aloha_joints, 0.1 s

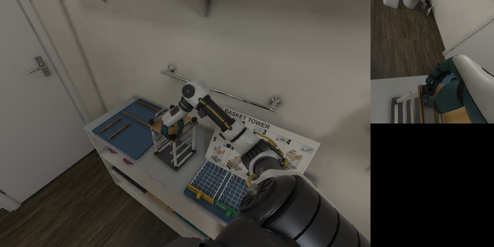R joints 19 47 100 80 -92 -50, 448 -363 253, 0 0 -100, 42 91 0, 20, tips 16 28 125, 24 64 125, 6 63 125, -10 40 66, -21 39 60. Torso joints 459. Base. Head -43 43. Camera 53 -63 786, 53 -50 -68, -68 -73 0
[0.328, 0.822, 1.740, 1.399, -1.611, -0.868, 0.21, 0.016, 0.028, 0.125, 0.024, 0.064, 0.125, 0.006, 0.063, 0.125, -0.010, 0.040, 0.066, -0.021, 0.039, 0.060, 0.459, 0.000, 0.000, 0.000, -0.751, 0.750]

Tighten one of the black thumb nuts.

[0.320, 0.827, 1.749, 1.395, -1.597, -0.846, 0.04, 0.016, 0.043, 0.120, 0.023, 0.059, 0.124, 0.006, 0.059, 0.123, -0.010, 0.040, 0.064, -0.020, 0.039, 0.056, 0.459, 0.000, 0.000, 0.000, -0.749, 0.748]
